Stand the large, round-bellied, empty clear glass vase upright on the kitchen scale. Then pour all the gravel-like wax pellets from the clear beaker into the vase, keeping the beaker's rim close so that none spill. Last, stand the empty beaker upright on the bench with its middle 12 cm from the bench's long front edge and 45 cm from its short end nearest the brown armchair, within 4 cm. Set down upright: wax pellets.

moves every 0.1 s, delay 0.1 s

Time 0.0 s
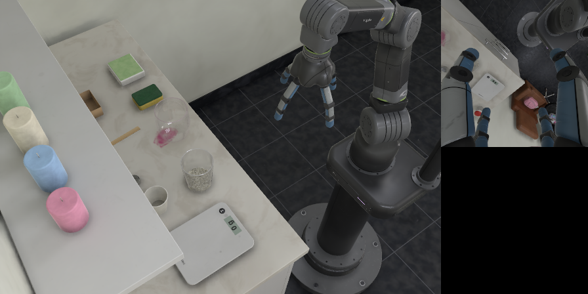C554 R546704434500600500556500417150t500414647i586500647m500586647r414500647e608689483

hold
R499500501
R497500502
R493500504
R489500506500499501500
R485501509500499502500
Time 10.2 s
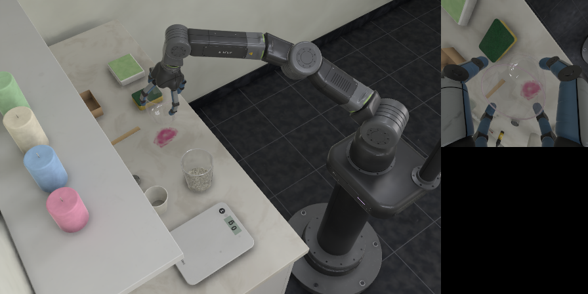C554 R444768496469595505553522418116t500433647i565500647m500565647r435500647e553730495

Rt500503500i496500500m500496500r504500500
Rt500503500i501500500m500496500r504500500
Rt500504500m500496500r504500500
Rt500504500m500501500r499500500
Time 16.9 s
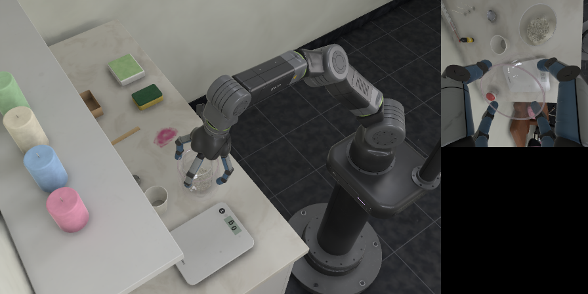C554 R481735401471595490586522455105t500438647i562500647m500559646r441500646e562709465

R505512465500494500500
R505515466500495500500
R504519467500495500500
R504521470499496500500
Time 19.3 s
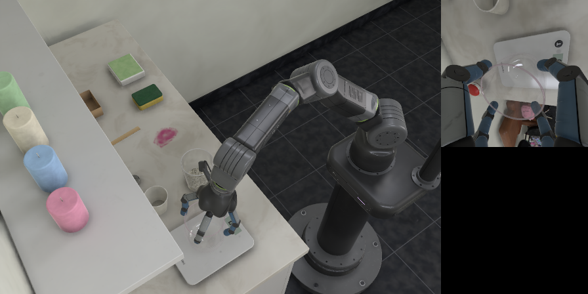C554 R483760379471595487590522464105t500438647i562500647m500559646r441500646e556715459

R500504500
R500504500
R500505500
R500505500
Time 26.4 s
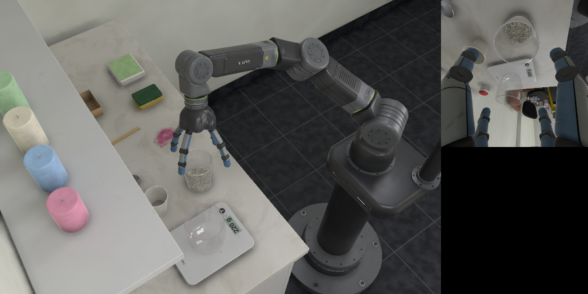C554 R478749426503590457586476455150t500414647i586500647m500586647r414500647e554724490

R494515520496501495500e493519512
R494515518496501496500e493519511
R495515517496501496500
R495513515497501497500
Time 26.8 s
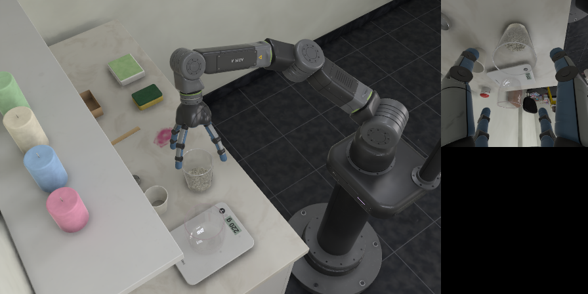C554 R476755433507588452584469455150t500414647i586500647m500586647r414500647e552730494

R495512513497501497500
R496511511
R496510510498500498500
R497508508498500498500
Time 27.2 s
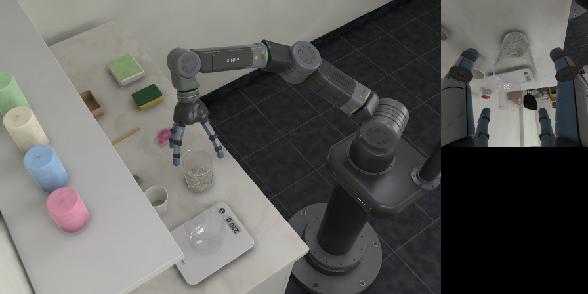C554 R474759437509586450583465456150t500414647i586500647m500586647r414500647e552733496

R498506507
R499504504
R499503503500501499500
hold
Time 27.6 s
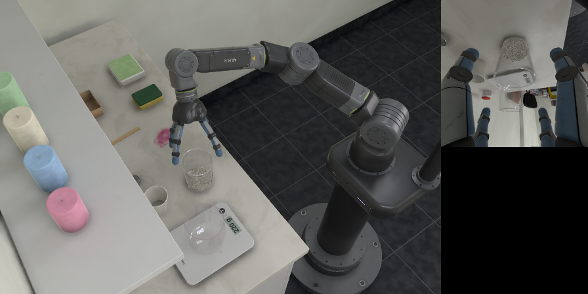C554 R474760439510585448582463456150t500414647i586500647m500586647r414500647e551734496

hold
hold
R500501500t500503500i497500500m500497500r503500500
R500502499t500505500i495500500m500495500r505500500
R501505498
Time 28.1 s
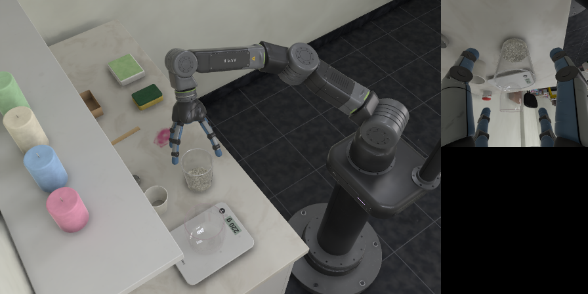C554 R474761439511585448581463455150t500416647i584500647m500584647r416500647e551734496

R501508497t500504499i497500499m500497499r503500499
R501512496i497500499m500497499r503500499
R502515494t500503500i496500500m500496500r504500500
R502517493t500500501r503500501
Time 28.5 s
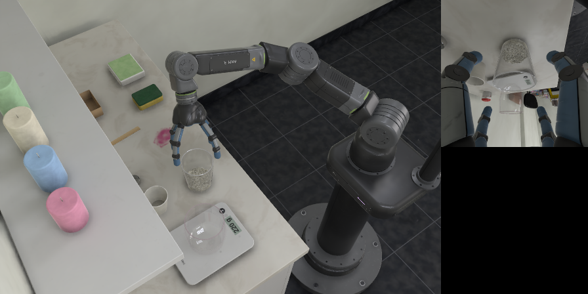C554 R474764438511585448581463455141t500422646i578500647m500578647r422500647e551736498

R502518493t500507502i488500502m500488502r512500502
R502519493t500500501i498500500m500499500r501500500
R502519493t500506501i490500501m500490501r510500501
R502519493t500498499i505500499m500505499r495500499
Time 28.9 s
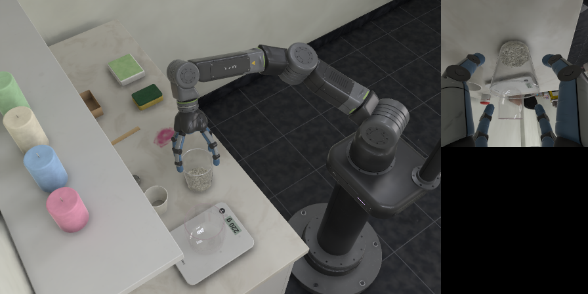C554 R475770435511585448581463455132t500424648i572500648m500573648r428500648e551738500

R502518493
R501515494
R501513495
R500509496
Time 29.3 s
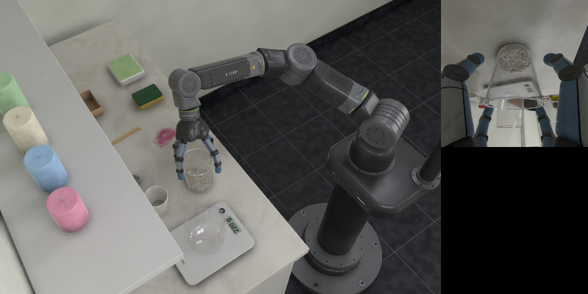C554 R475776433511585448581463455137t500423647i576500647m500576647r424500647e551740501

R500507497
hold
hold
hold
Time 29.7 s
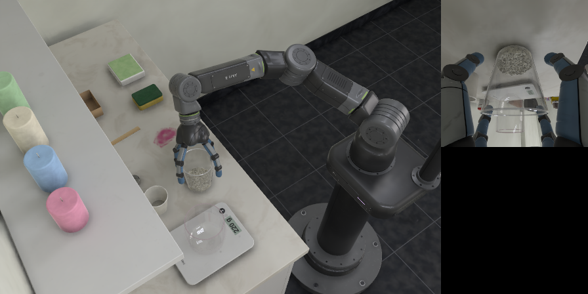C554 R475778432511585448581463455138t500423647i576500647m500576647r424500647e551740502

hold
Rt500506500i496500500m500496500r504500500
hold
Ri496500500m500496500
Rt500502500i496500500m500496500r504500500
Ri496500500m500496500
Rt500502500i496500500m500496500r504500500
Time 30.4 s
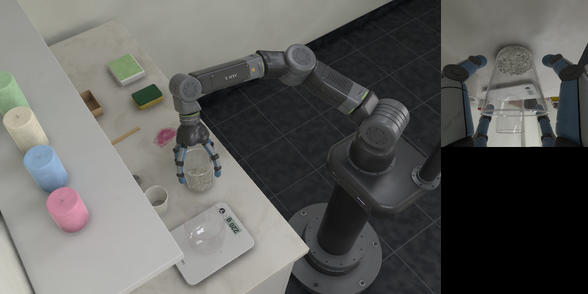C554 R475778432511585448581463455124t500430647i570500647m500570647r430500647e551740502

Rt500502500i496500500m500496500r504500500
Rt500503500i496500500m500496500
Rt500503500i496500500m500496500r504500500
Rt500503500i495500500m500496500r504500500
Rt500503500i495500500m500496500r504500500
Rt500503500i495500500m500496500r504500500
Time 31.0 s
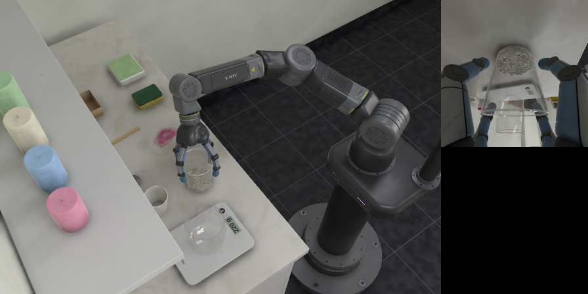C554 R475778432511585448581463455114t500434647i563500647m500564647r436500647e551740502

Rt500503500i495500500m500496500r504500500
Rt500503500i495500500m500495500r504500500
Rt500504500i495500500m500495500r504500500
Rt500504500i495500500m500495500r504500500
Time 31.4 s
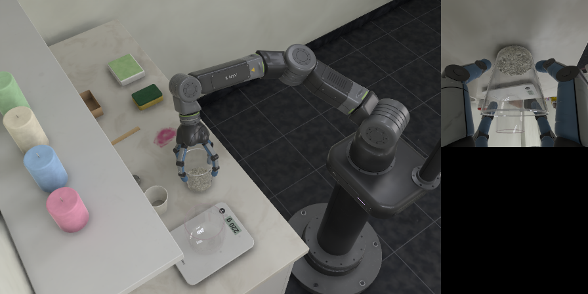C554 R475778432511585448581463455103t500439647i556500647m500558647r441500647e551740502

Rt500504500i495500500m500495500r504500500
Rt500504500i495500500m500495500r504500500
Ri495500500m500495500r505500500
Rt500504500i500501500m501500500r505500500
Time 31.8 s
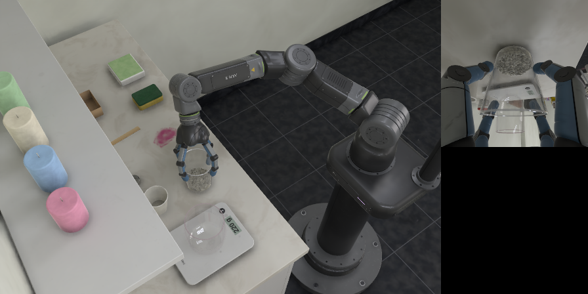C554 R475778432511585448581463455096t500443647i553499647m500554647r445500647e551740502

Rt500504500r499500500
Ri493501499m500493499r506500499
Rt500509499i482500498m499482498r516500498
Rt500516498i473500495m499473495r525500496
Rt500517498i473500495m500474495r526501496
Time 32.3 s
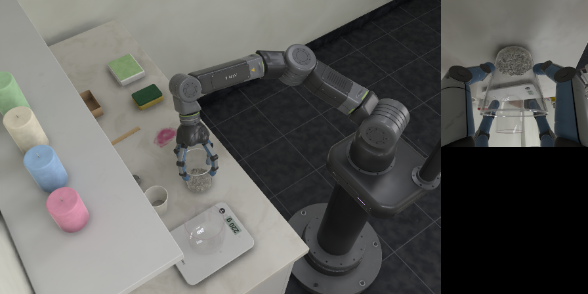C554 R475778432511585449581463455092t500445647i552500646m500552646r446499646e551740501

hold
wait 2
R500499500
R500497500
R500494500
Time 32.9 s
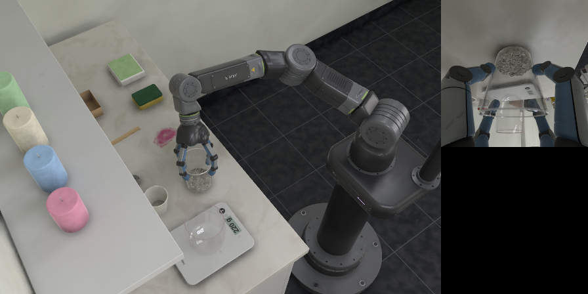C554 R475777432511585449581463455090t500445647i551500647m500551646r447499646e551740501

R500491500
R500488500
R500485500
R500482499
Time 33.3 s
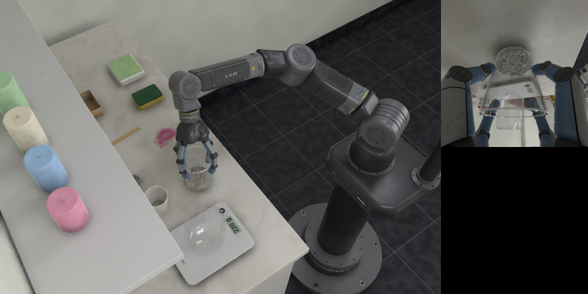C554 R475774432511585448581463455090t500445647i551500647m500551646r447499646e551739500

R500481499
R500481499i474499494r524502495
R500483500
R500485500e501492494
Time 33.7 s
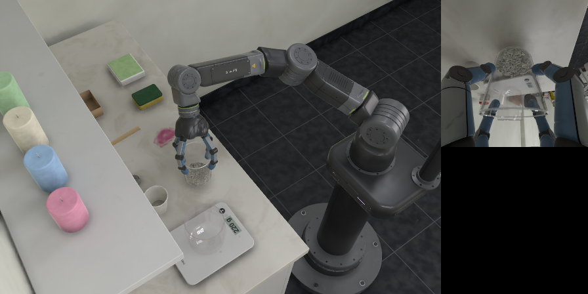C554 R475768432510585448581463455090t500445647i551499646m500551646r448499646e551737498

R500487500e501492495
R500490500
R500493500
hold
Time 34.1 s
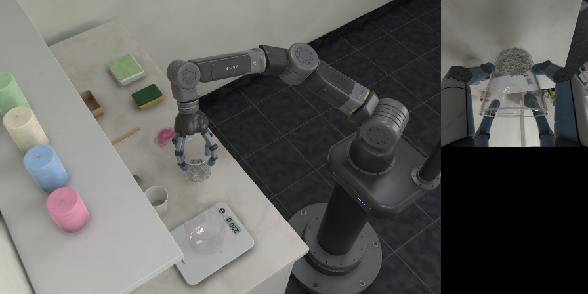C554 R475764432511585448581463455090t500445647i551499646m501551646r448500646e551735497

hold
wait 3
R500499500500499501500
R500498499500498501500
R500497499501498502500
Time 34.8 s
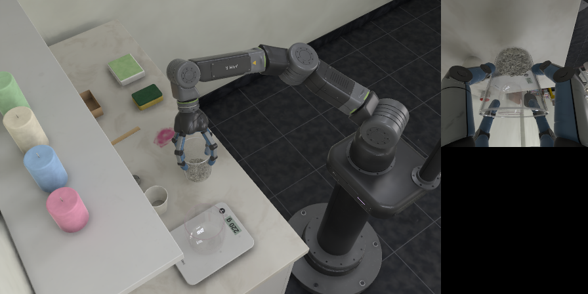C554 R475764432510585448582463456090t500445647i551499646m501551646r448500646e551735496

R500496498502497502500
R500495498502497503500
R500494497502496503500
R500493496503495504500
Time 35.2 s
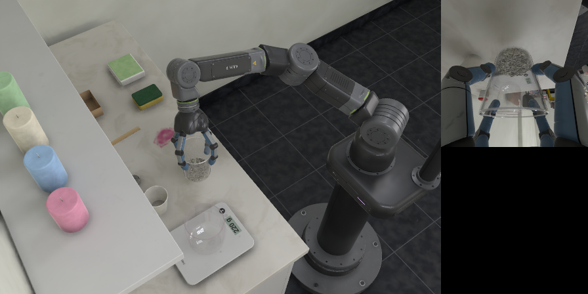C554 R475762431510586450584466458090t500445647i551499646m501551646r448500646e551734495

R500492495504494504500m498476496r524502496
R500492494504494505500
R500491494504493505500
R500490492504492506500
